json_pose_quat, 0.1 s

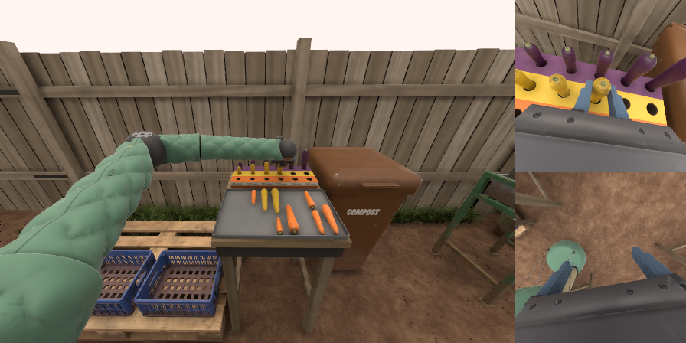R 426 -606 294, 0 0 -100, 0 -100 0, 110. L 988 72 119, 76 16 -63, 20 -98 0, 28. Base. Head 12 27. Camera 149 16 499, 87 19 -46, 21 -98 0
{"right": {"position": [0.426, -0.606, 0.294], "rotation": [0.001, -1.000, 0.000, 0.001], "gripper": 0.110}, "left": {"position": [0.988, 0.072, 0.119], "rotation": [0.043, -0.899, -0.092, -0.426], "gripper": 0.028}, "base": [0.000, 0.000, 0.000], "head": [0.213, 0.473]}

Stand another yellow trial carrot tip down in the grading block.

{"left": {"position": [0.988, 0.072, 0.118], "rotation": [0.042, -0.899, -0.092, -0.427], "gripper": 0.043}}
